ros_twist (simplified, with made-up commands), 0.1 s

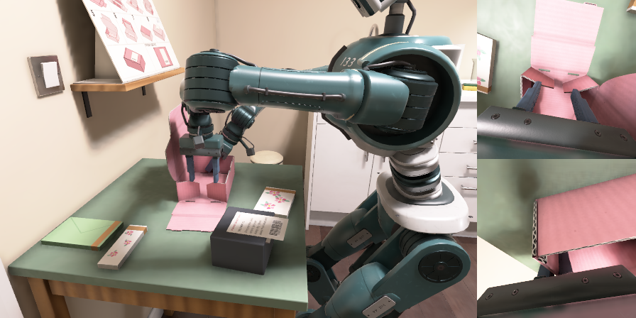R 518 -120 806, 56 8 -82, -15 99 0, 9. L 473 54 852, 0 0 -100, 100 6 0, 59. Base. Camera 186 785 1217, 23 -90 -37, -97 -24 -2

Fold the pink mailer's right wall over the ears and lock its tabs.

right_twist: {linear: {x: 0.023, y: 0.001, z: -0.005}, angular: {x: 0.08, y: -0.70, z: -0.09}}
right_gripper: {position: 0.006}
left_twist: {linear: {x: 0.000, y: 0.000, z: 0.000}, angular: {x: 0.00, y: 0.00, z: 0.00}}
left_gripper: {position: 0.059}
cmd_vel: {linear: {x: 0.000, y: 0.000}, angular: {z: 0.00}}
